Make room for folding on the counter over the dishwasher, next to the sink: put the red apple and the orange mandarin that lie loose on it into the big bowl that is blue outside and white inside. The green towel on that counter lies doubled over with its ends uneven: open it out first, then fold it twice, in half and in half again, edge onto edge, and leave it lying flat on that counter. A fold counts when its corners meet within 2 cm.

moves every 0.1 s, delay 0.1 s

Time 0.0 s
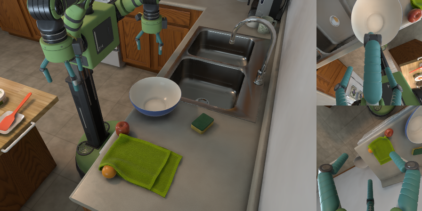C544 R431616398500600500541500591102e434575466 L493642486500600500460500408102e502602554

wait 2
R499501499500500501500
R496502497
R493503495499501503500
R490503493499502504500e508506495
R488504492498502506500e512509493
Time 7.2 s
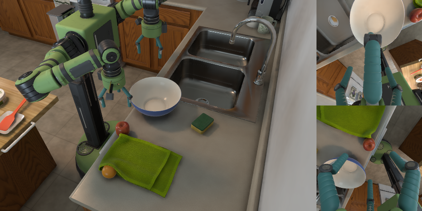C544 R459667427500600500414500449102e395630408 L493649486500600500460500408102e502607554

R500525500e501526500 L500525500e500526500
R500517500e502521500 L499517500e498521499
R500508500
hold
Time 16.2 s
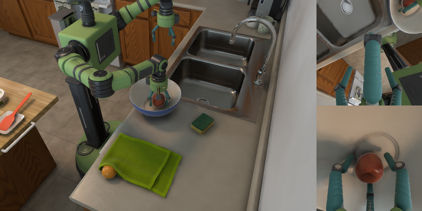C544 R500708471500600500415499448080e447643426 L509657528500600500460500408102e507621595

R500453499
R498445494
R495445486499501499500
R491457469498504497500
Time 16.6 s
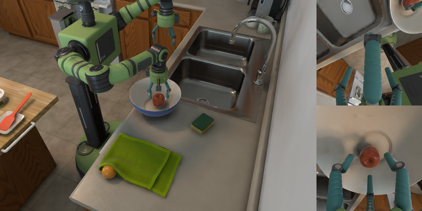C544 R500693470500600500415500448080e445636427 L509657528500600500460500408102e507621595

R487473453496506495500
R483488442495508494500
R482496438494508494500
R482500438494508494500e457504478
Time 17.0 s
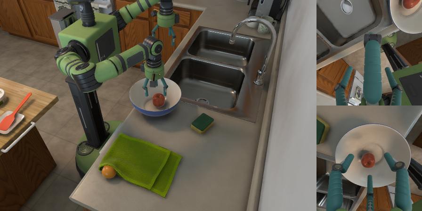C544 R496681456505600496411502454080e435632420 L509657529500600500460500408102e507621595

R482501439494507494500
R482503439495507494500
R482507439495507494497
R483513440494508494500
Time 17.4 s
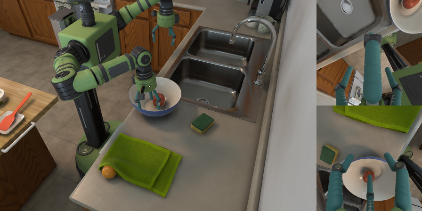C544 R489681434512599488408507461080e419635413 L509657528500600500460500408102e507621595

R483518441494508494496
R484521442494508493500
R483523443494508493500
R484523445494507494500
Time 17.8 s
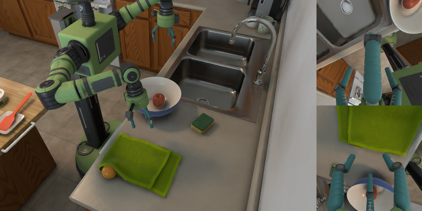C544 R483686413518596481405512470074e405641409 L509657528500600500460500408102e507621595

R485521449495506495497
R488517460496505496500
R491512472497504496500
R496506485
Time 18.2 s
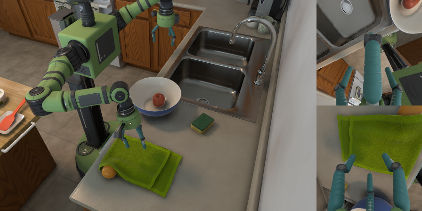C544 R478694395523594474404517477071e395647407 L509657528500600500460500408102e507621595

hold
R500500499
R500500500
hold
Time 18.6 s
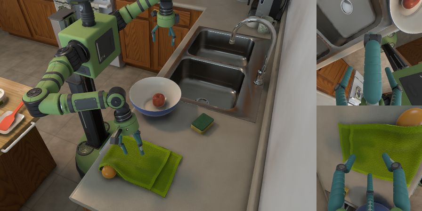C544 R477696391525593472404519478071e393648407 L509657528500600500460500408102e507621595

R500501499
R503505497e505497500
R507510493
R513518488
R516524485
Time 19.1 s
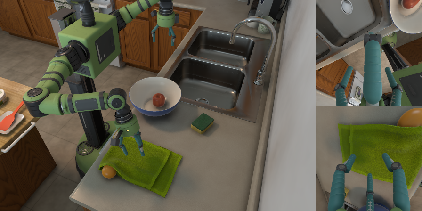C544 R478697390524593471404519478071e394648407 L509657528501600500460500408102e507621595

R514526486
R510523490
R505518494
R503515497
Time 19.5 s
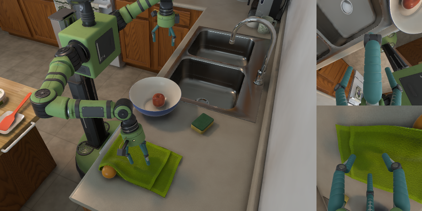C544 R483706385524593472404518478071e399649407 L509657528500600500460500408102e508621595

R501513499
R500512500
R500508500
hold
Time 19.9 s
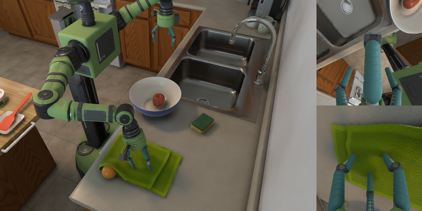C544 R484711384525593472404519478071e400651407 L509657528500600500460500408102e508621595

hold
hold
R500503500
R501501500
R505501503
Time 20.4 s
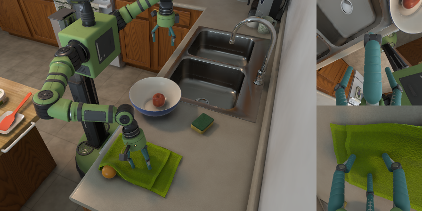C544 R484711384525593471404519478071e400651407 L509657529500600500460500408102e508621595

R510502506
R518502507
R525502506
R533502502e533496504
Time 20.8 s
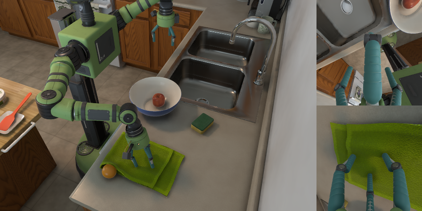C544 R487711386525593471404519478072e403650407 L509657529501600500460500408102e508621595

R539502498e538495507
R544502492
R546502487
R544502485
